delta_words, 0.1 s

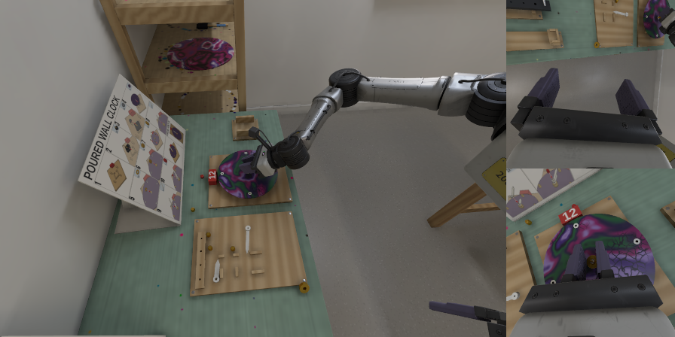R -19 598 485, -79 58 20, 24 0 97, 19. L 256 385 -1, -50 81 31, 19 -25 95, 94. Base. Camera 659, 0 79 62, 100 -1 0

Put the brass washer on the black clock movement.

R down 9 close 19 L right 0 B500500500
